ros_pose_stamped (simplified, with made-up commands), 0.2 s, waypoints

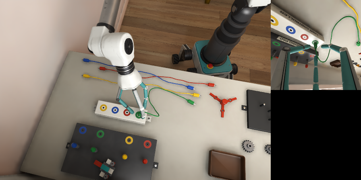R 500 -627 859, 47 17 -86, 13 96 26, 46, tips 0 -29 199, 25 15 199, -25 15 199. Base. Camera 690 -656 1556, -38 3 -93, 11 99 -1
pose: {position: {x: 0.4999, y: -0.6267, z: 0.8591}, orientation: {x: 0.095, y: 0.961, z: 0.112, w: 0.235}}
gripper: {position: 0.0460}
thumb: {thumb_x: 0.0000, thumb_y: -0.0294, thumb_z: 0.1994}
index: {index_x: 0.0249, index_y: 0.0153, index_z: 0.1995}
middle: {middle_x: -0.0255, middle_y: 0.0148, middle_z: 0.1994}
base: {forward: 0.0000, left: 0.0000, turn_left: 0.000}

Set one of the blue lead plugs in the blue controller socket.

pose: {position: {x: 0.4914, y: -0.6291, z: 0.8904}, orientation: {x: 0.136, y: 0.949, z: 0.147, w: 0.244}}
gripper: {position: 0.0476}
thumb: {thumb_x: 0.0000, thumb_y: -0.0301, thumb_z: 0.1995}
index: {index_x: 0.0269, index_y: 0.0155, index_z: 0.1995}
middle: {middle_x: -0.0259, middle_y: 0.0153, middle_z: 0.1994}
base: {forward: 0.0000, left: -0.0002, turn_left: 0.000}
